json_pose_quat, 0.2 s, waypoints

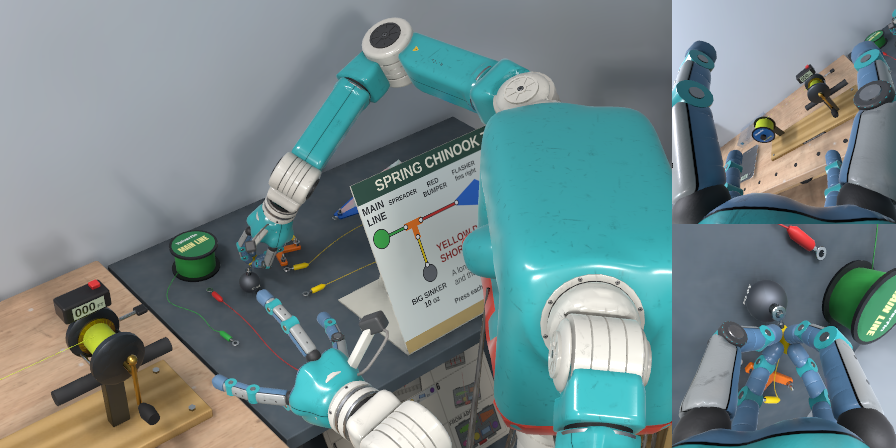R 502 -357 54, 39 -16 -90, 32 -90 30, 12, tips 0 -12 121, 9 0 122, 0 14 122, -9 0 123. L 394 322 431, 66 -75 -7, -74 -67 5, 126, tips 0 73 123, 73 0 123, 0 -73 123, -73 0 123. Base. Camera 278 1261 1258, 4 -82 -57, -100 -3 -3
{"right": {"position": [0.502, -0.357, 0.054], "rotation": [0.122, 0.957, 0.188, 0.182], "gripper": 0.012, "thumb": [0.000, -0.012, 0.121], "index": [0.009, 0.000, 0.122], "middle": [0.000, 0.014, 0.122], "ring": [-0.009, 0.000, 0.123]}, "left": {"position": [0.394, 0.322, 0.431], "rotation": [0.293, 0.674, -0.284, 0.615], "gripper": 0.126, "thumb": [0.000, 0.073, 0.123], "index": [0.073, 0.000, 0.123], "middle": [0.000, -0.073, 0.123], "ring": [-0.073, 0.000, 0.123]}, "base": [0.000, 0.000, 0.000]}

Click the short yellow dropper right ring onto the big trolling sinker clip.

{"right": {"position": [0.501, -0.358, 0.050], "rotation": [0.130, 0.957, 0.190, 0.175], "gripper": 0.000, "thumb": [0.000, 0.012, 0.104], "index": [-0.025, 0.000, 0.090], "middle": [0.000, -0.021, 0.093], "ring": [0.027, 0.000, 0.089]}}
